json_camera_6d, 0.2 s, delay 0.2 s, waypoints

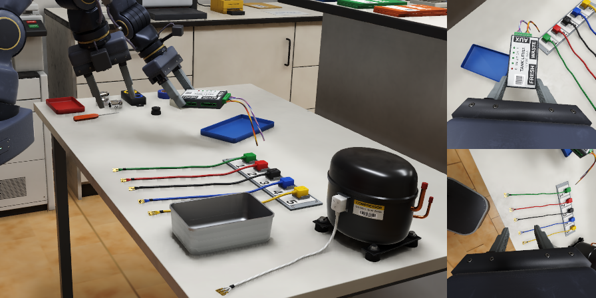R -217 -106 1288, 23 82 52, 94 -32 8, 54. L -95 -131 1593, 56 80 22, -33 46 -83, 60. Camera 535, 3 -94 -33
{"right": {"position": [-0.217, -0.106, 1.288], "rotation": [-0.231, -0.468, 0.853, 0.945, -0.318, 0.081], "gripper": 0.054}, "left": {"position": [-0.095, -0.131, 1.593], "rotation": [0.758, -0.395, -0.518, -0.326, 0.459, -0.827], "gripper": 0.060}}

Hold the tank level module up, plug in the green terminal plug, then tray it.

{"right": {"position": [-0.217, -0.106, 1.289], "rotation": [-0.236, -0.467, 0.852, 0.943, -0.322, 0.084], "gripper": 0.054}, "left": {"position": [-0.068, -0.135, 1.614], "rotation": [0.833, -0.483, -0.270, -0.035, 0.442, -0.897], "gripper": 0.050}}
